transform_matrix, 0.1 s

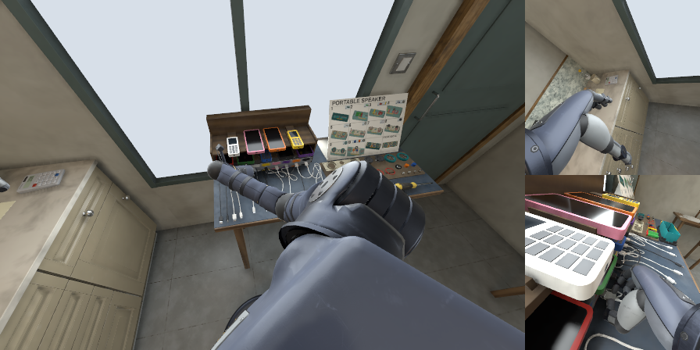R 507 -465 18, 30 -31 -90, -66 -75 4, 4, tips 19 33 107, 18 59 109, 6 45 62, -11 43 56, -22 42 51. L 608 60 454, 0 0 -100, -100 0 0, 96, tips 15 12 123, 21 -106 124, 4 -106 125, -13 -107 122, -28 -104 102. Base. Head -53 50. Camera 98 -62 690, 39 -51 -76, -79 -61 0
right matrix: 0.687 -0.664 0.295 0.507 -0.586 -0.747 -0.313 -0.465 0.429 0.042 -0.902 0.018; gripper: 0.004; thumb: 0.019 0.033 0.107; index: 0.018 0.059 0.109; middle: 0.006 0.045 0.062; ring: -0.011 0.043 0.056; little: -0.022 0.042 0.051
left matrix: 0.000 -1.000 -0.001 0.608 -1.000 0.000 0.000 0.060 0.000 0.001 -1.000 0.454; gripper: 0.096; thumb: 0.015 0.012 0.123; index: 0.021 -0.106 0.124; middle: 0.004 -0.106 0.125; ring: -0.013 -0.107 0.122; little: -0.028 -0.104 0.102
base: 0.000 0.000 0.000
head: -0.917 0.868

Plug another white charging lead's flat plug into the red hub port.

right matrix: 0.686 -0.665 0.296 0.509 -0.587 -0.746 -0.314 -0.468 0.430 0.042 -0.902 0.018; gripper: 0.001; thumb: 0.019 0.040 0.103; index: 0.019 0.052 0.106; middle: 0.006 0.045 0.063; ring: -0.011 0.043 0.055
